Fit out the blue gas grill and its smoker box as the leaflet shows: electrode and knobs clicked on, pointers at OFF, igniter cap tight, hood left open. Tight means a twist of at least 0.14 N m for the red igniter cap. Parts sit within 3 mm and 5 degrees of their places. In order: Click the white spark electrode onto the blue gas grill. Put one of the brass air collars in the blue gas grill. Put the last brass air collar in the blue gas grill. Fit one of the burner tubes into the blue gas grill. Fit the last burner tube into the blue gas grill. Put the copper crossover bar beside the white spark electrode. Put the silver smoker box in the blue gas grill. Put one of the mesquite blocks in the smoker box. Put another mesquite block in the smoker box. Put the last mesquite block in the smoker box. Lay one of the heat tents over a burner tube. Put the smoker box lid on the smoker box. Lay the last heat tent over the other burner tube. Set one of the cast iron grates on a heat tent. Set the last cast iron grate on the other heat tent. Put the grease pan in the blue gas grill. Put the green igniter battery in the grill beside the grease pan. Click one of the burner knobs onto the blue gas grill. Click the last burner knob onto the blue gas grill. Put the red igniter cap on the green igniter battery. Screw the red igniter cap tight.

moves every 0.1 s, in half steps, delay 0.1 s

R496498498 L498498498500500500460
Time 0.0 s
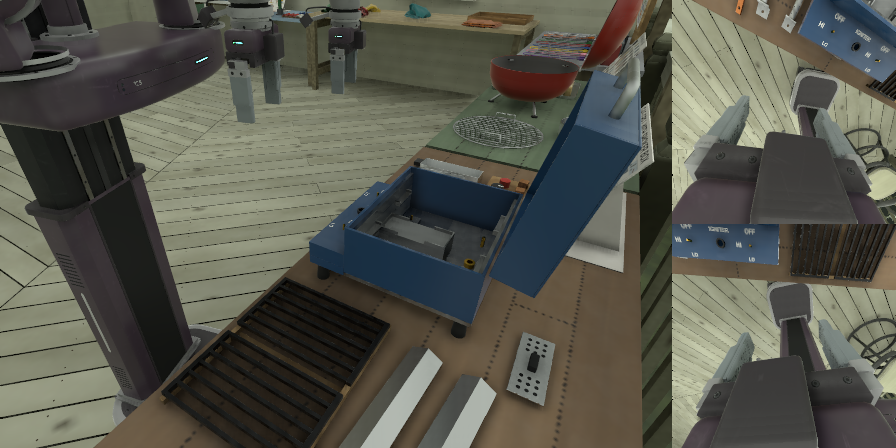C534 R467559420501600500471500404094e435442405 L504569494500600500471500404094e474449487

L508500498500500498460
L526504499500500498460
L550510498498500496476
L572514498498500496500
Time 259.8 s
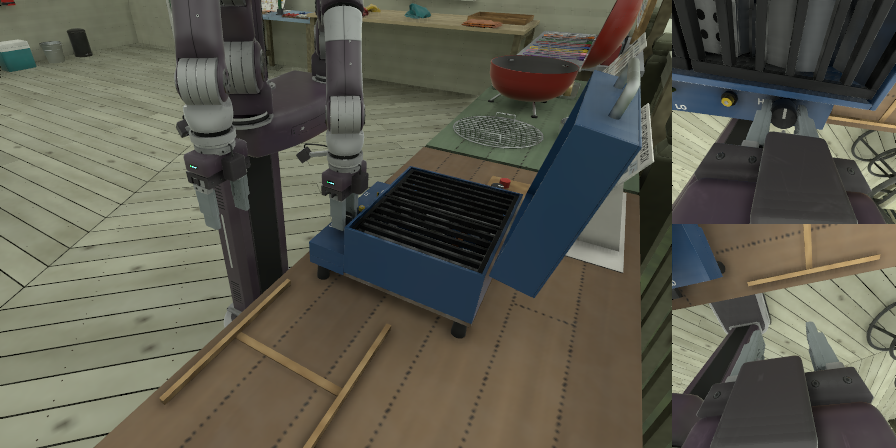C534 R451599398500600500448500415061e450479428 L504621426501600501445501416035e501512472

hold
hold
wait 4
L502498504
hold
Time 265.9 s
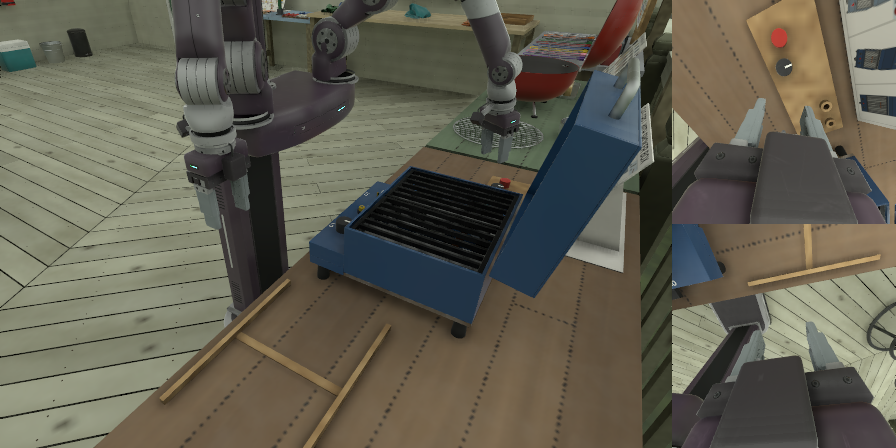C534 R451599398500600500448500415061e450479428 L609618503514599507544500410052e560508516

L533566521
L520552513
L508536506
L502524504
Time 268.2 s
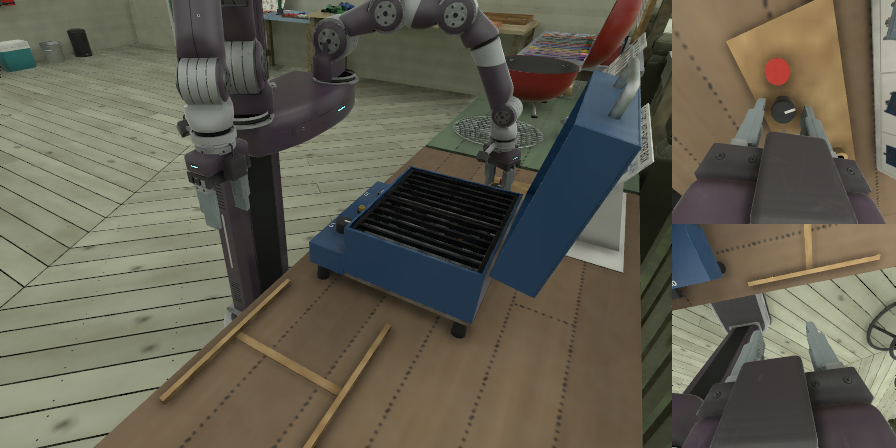C534 R451599398500600500448500415061e450479428 L618645509515599508546500411052e570532517

hold
hold
hold
L500498502500500500460
L500498502500500500460
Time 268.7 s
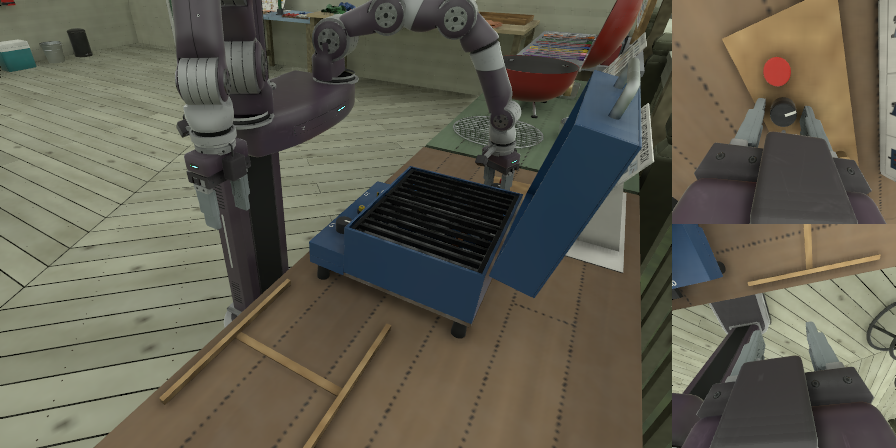C534 R451599398500600500448500415061e450479428 L617647508515599508546500411052e571533517

L498498502500500500460
L498498500500500500490
L498498500500500500490
L500498502500500498490
L500498502
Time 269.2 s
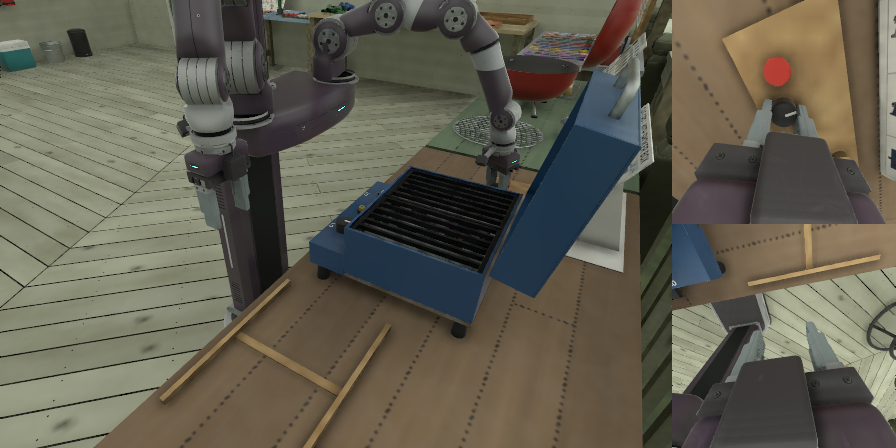C534 R451599398500600500448500415061e450479428 L617647508515599508546500411034e570533516

L498498500500500500500
hold
hold
hold
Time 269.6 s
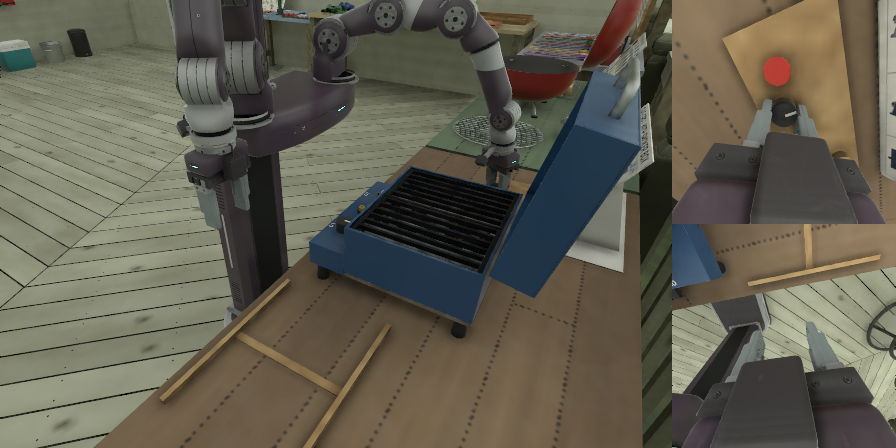C534 R451599398500600500448500415061e450479428 L617647508515598508546500411034e570533516

L500484502
L496464500
L480442491
L461426481
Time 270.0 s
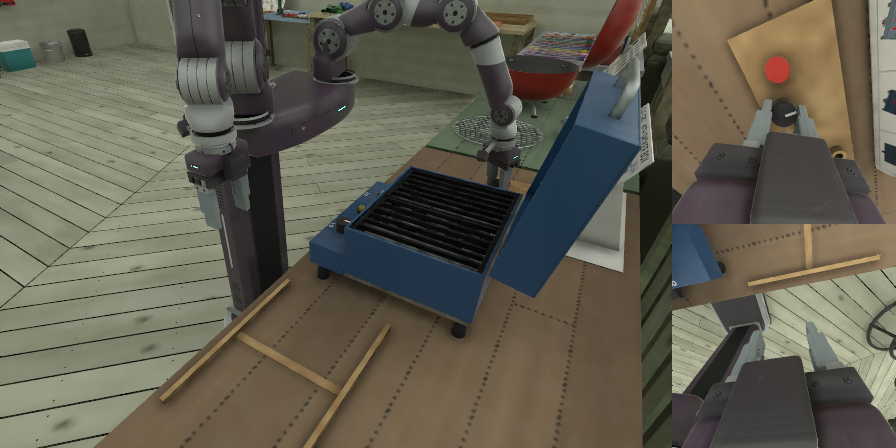C534 R451599398500600500448500415061e450479428 L617642508516598508546500411034e570530517

L439426470
L423436461
L413442455
Re500500502 L411444455502502502500e447434468
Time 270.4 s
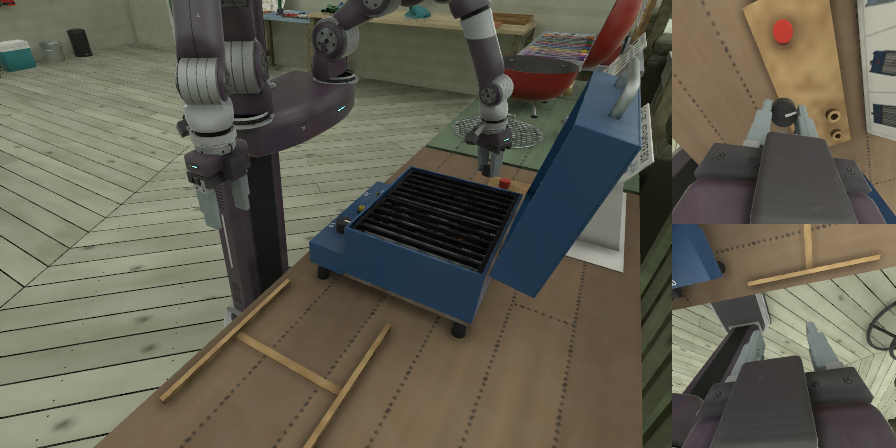C534 R451599398500600500448500415061e450479428 L604627500517598508546499411034e561514513

L409446457
L409448457
L407450459500500502500
L405452461
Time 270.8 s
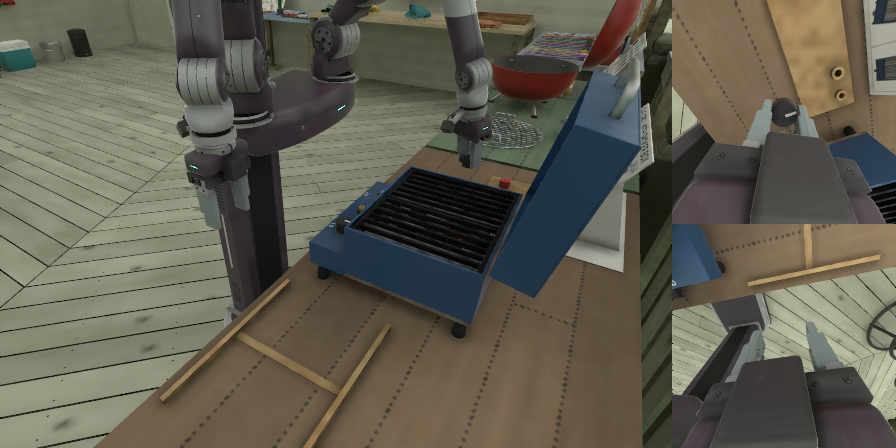C534 R451599398500600500448500415061e450479428 L585616490517598508546500411034e548501507

L403456463
L401458463500500502500
L399464461
L399472461500502502500
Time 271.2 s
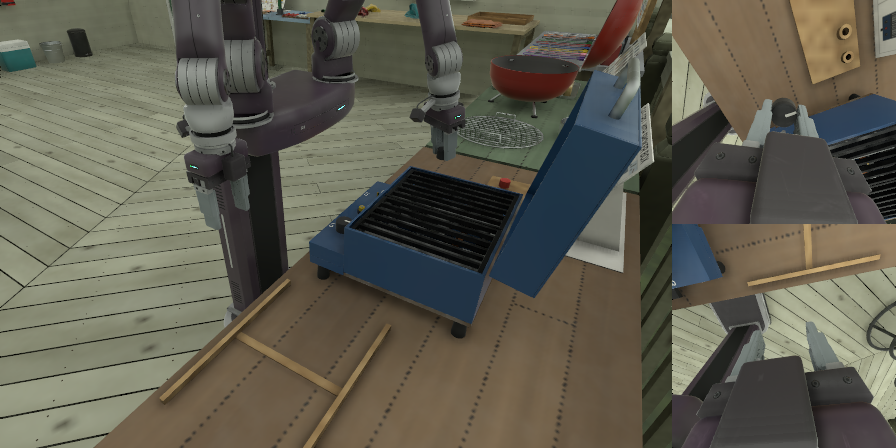C534 R451599398500600500448500415061e450479428 L565606481518598508545499411034e533491504

L397480461
L397486459
L395494456
L399504457500500504500
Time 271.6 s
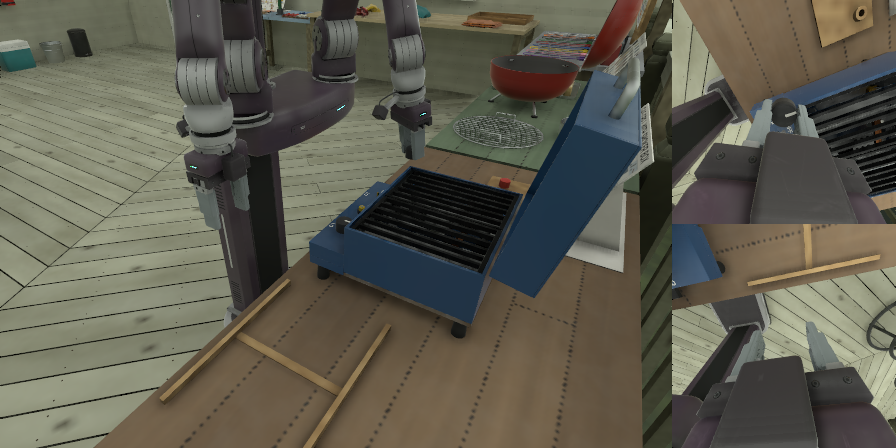C534 R451599398500600500448500415061e450479428 L543602471518598508545499411034e519487500

L413528457
L433552462
L457558473
L479550483
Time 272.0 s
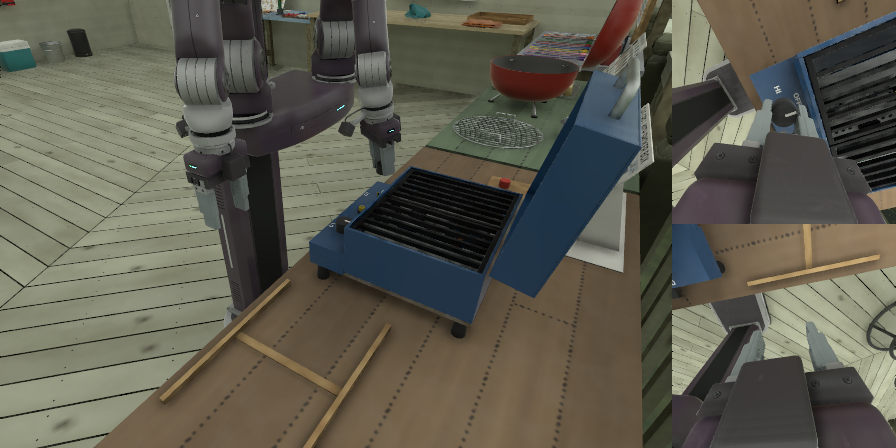C534 R451599398500600500448500415061e450479428 L527609462517598509545501411034e510492492

L490538494
L498526498
L500512502
hold
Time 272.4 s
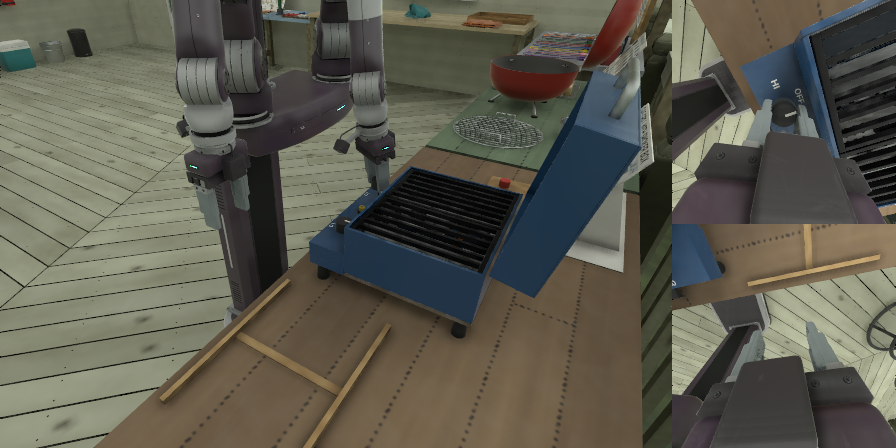C534 R451599398500600500448500415061e450479429 L525617460516598508545500411034e509498486

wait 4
L500500502
hold
hold
hold
L500504502500504502500
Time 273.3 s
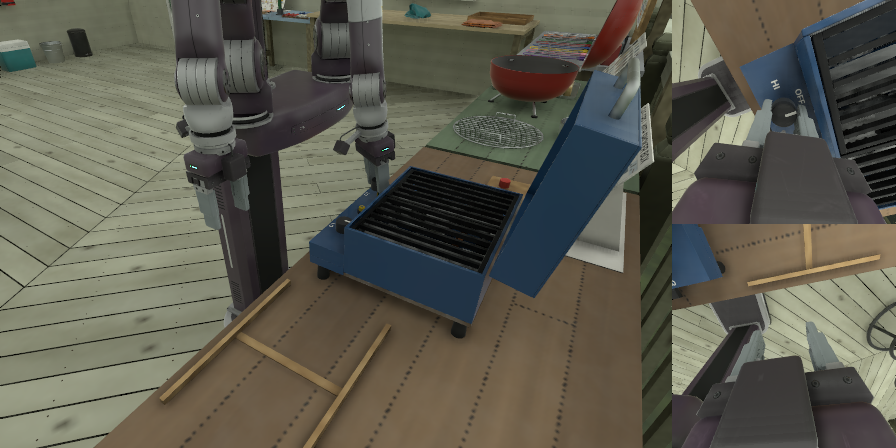C534 R451599398500600500448500415061e450479429 L525617460516598508545500411034e509498486

L500512502
L502512502498502502500
L502508502
hold
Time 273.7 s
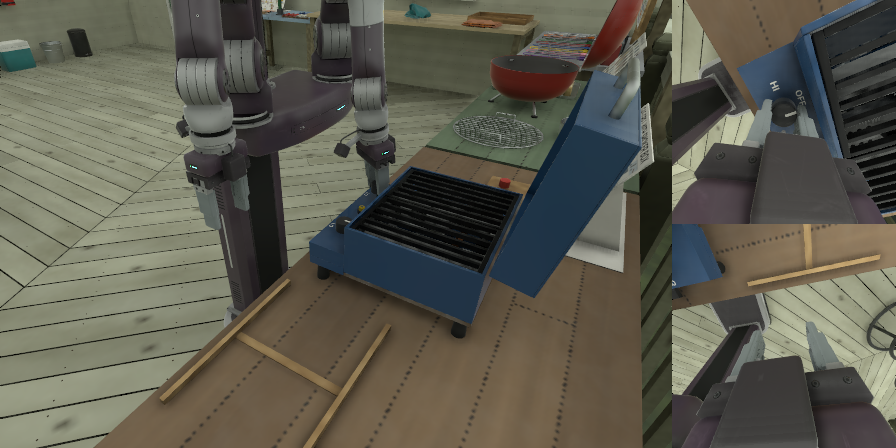C534 R451599398500600500448500415061e450479429 L525620460515599508543500410034e510500485

hold
hold
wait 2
L498500502500500498500
hold
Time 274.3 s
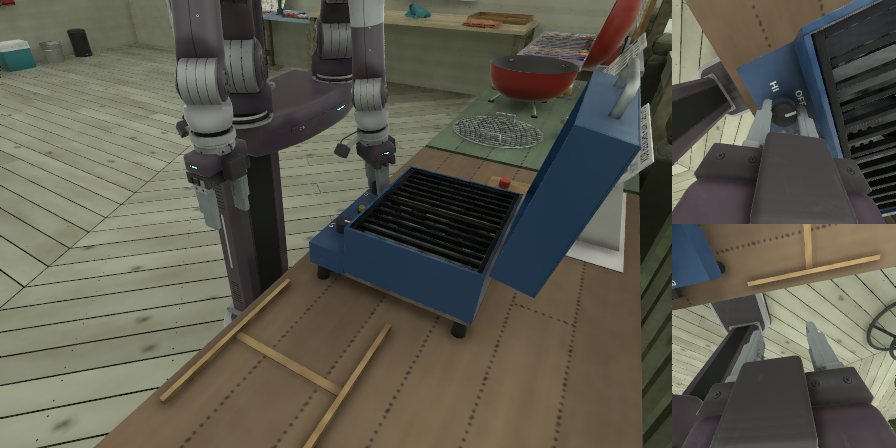C534 R451599398500600500448500415061e450479429 L525620460515599507543500410034e510500485

L498504502
L500510502
L500508504
hold
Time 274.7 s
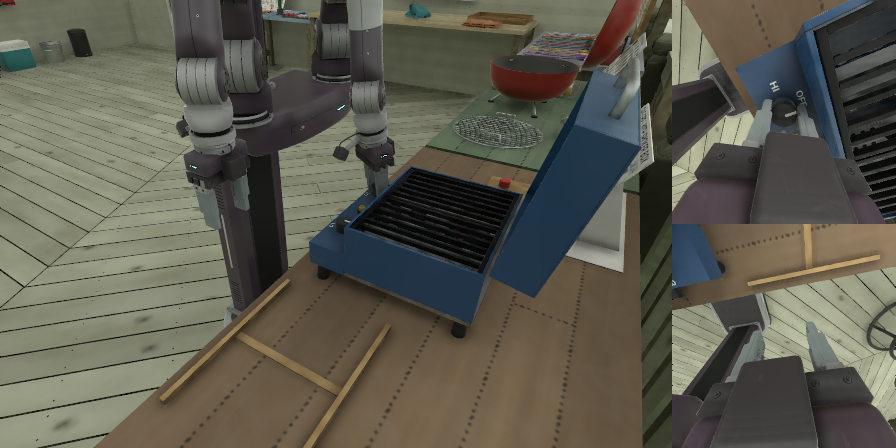C534 R451599398500600500448500415061e450479429 L525621460516598508543500410034e510501484

hold
L500506502
L500512502
L500514502
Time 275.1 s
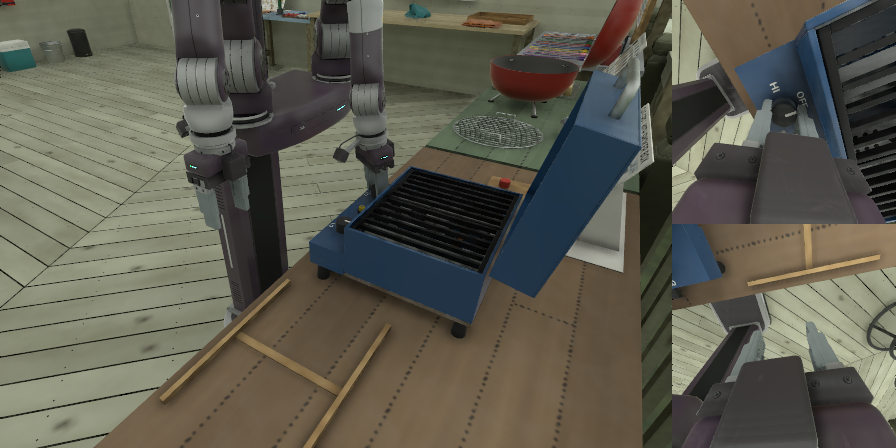C534 R451599398500600500448500415061e450479429 L525623460516598508543500410034e510502483

L500514502
L500516502
L500520502
L498520502
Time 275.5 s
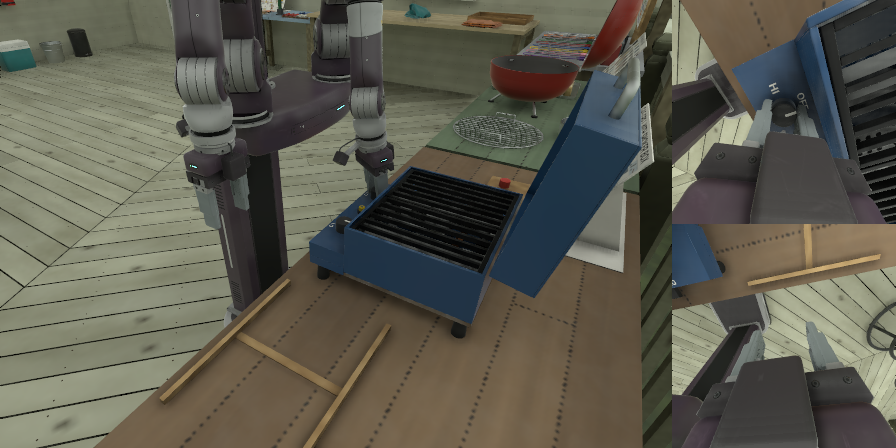C534 R451599398500600500448500415061e450479428 L525624460516598507543500410034e510503482

hold
L498512502
L498504502
L498496502
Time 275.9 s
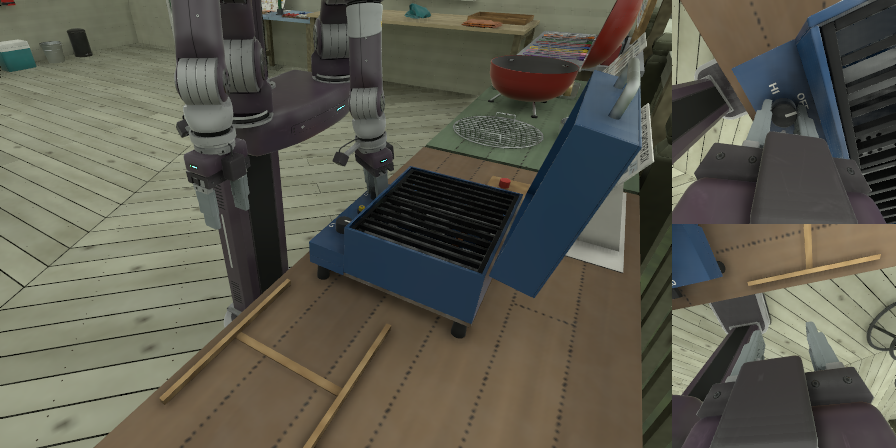C534 R451599398500600500448500415061e450479428 L525624460517598507543500410034e510504482

L498492502
L498490502
hold
hold
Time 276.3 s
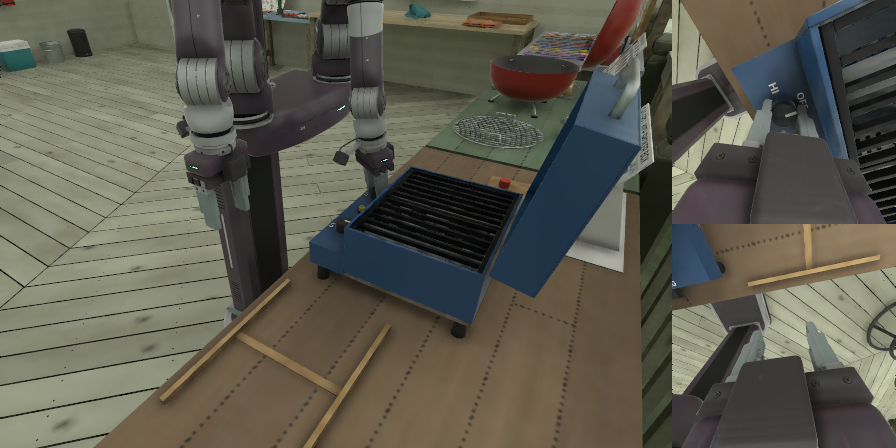C534 R451599398500600500448500415061e450479429 L525623460516598507543500410034e510503483

L500498502
hold
hold
L500490502
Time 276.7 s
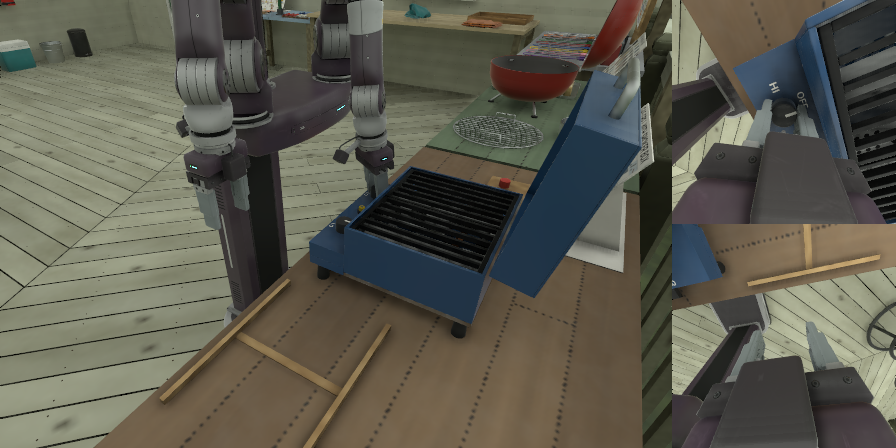C534 R451599398500600500448500415061e450479429 L525623460516598507543500410034e510503483

L500482502
L500478504
L500482504
L500490502
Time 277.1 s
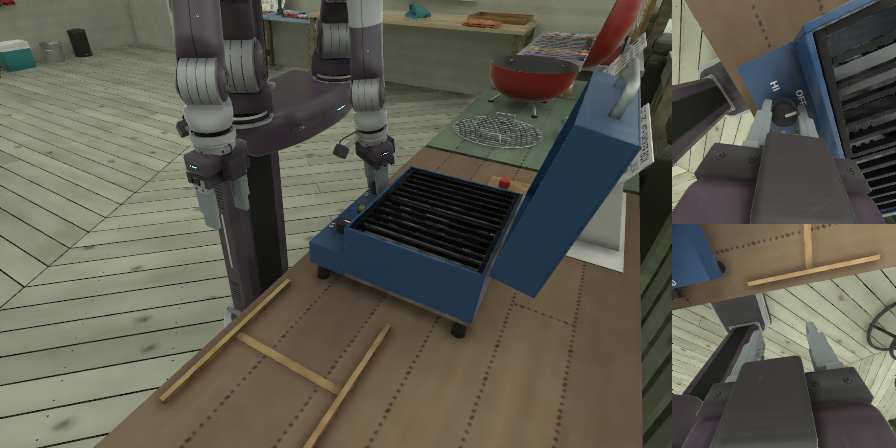C534 R451599398500600500448500415061e450479429 L525620460516598507543500410034e510500485

hold
hold
L500498502
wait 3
L500502502
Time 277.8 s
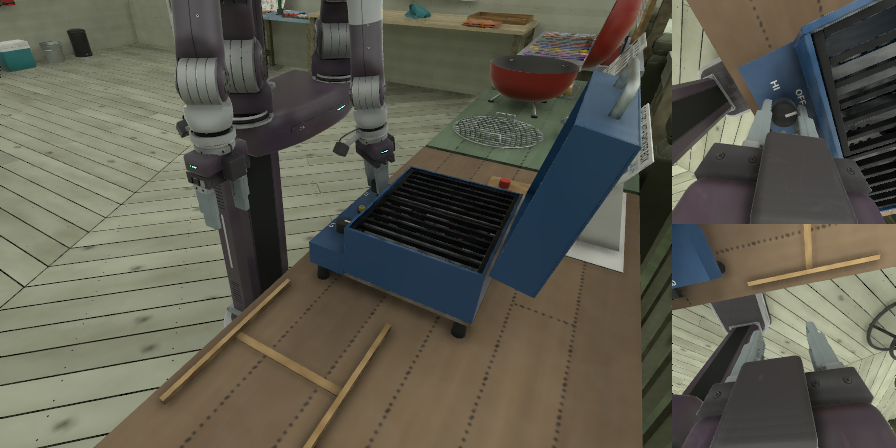C534 R451599398500600500448500415061e450479429 L525619460516598507543500410034e509499485

L500504502
L500506502
L500510502
L500510502
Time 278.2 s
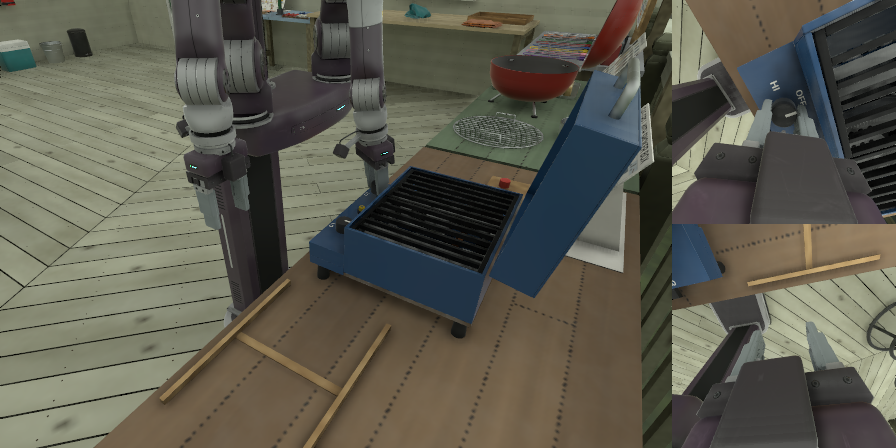C534 R451599398500600500448500415061e450479429 L525620460516598507543500410034e510500485

L500508502
hold
hold
L500500502
hold
